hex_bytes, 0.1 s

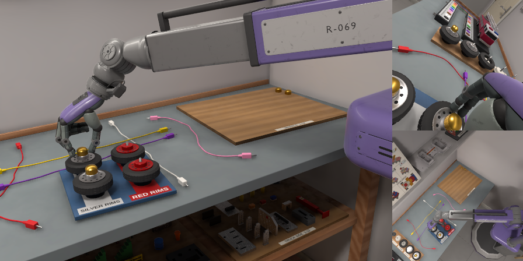R -277 370 831, 1 100 1, -96 1 -29, 28, tips 15 26 122, 24 69 122, 6 70 122, -9 32 78, -18 32 70. Base. Camera 447, -1 37 93, 100 3 0

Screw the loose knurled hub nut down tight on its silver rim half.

80080080080D801578B1B800800800800800800800800800800800800800800800800800800
